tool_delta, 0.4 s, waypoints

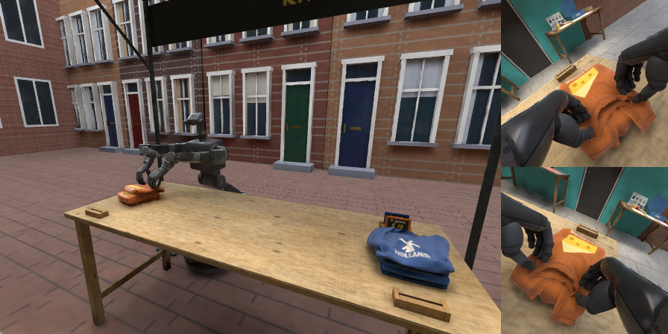R -724 459 1523, 22 96 -15, -52 -1 -85, 14, tips 15 32 124, 21 61 125, 4 62 125, -12 62 122, -28 64 109. L -631 458 1449, -19 96 19, 72 1 70, 14, tips 15 -32 124, 21 -61 126, 4 -62 125, -12 -62 122, -28 -64 110. Base. Camera 545, 0 22 98, 100 0 0

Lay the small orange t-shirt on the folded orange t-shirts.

R507502479501501501502t500498500i500502500m500501500r500502500l500502500 L506497479499500499501t500501500i500498499m500499500r500498500l500499500 B500500500
